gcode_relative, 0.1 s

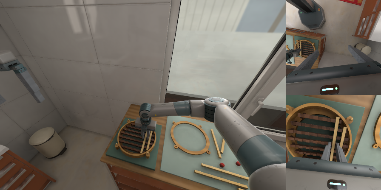R 563 -52 60, -1 0 -100, -33 -94 1, 21. L 475 426 499, 0 0 -100, 0 100 0, 128. Base. Camera 143 -4 741, 80 -6 -59, -7 -100 0

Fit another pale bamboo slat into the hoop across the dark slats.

T1 G91 G1 X0.0 Y-0.8 Z7.8
